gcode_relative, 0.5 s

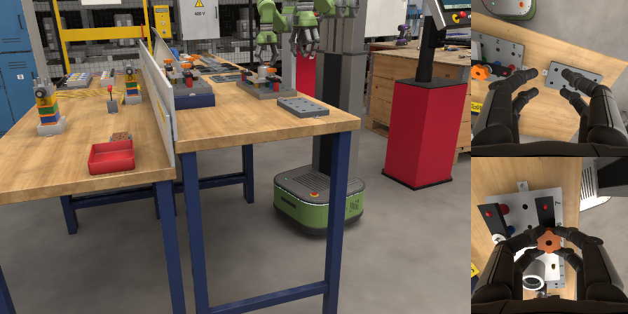R 390 25 986, 0 0 -100, -94 33 0, 12, tips 20 -14 144, 18 14 144, -18 13 144, -18 -15 144. L 471 390 1068, 0 -1 -100, 0 100 -1, 36, tips 19 26 146, 18 -26 146, -18 -27 147, -18 27 147. Base. Camera 1422 1513 1225, -46 -81 -37, -86 50 -4

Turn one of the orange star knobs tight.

T1 G91 G1 X0.0 Y-0.2 Z-0.3 A0.2 B0.1 C-62.5 S0.0
T1 M100 (thumb) 0.6 -1.9 1.3
T1 M100 (index) 0.0 1.3 1.2
T1 M100 (middle) 0.0 3.3 3.2
T1 M100 (ring) 0.0 -1.6 2.0
T2 G91 G1 X0.0 Y0.0 Z0.0 A0.0 B0.0 C0.0 S36.4
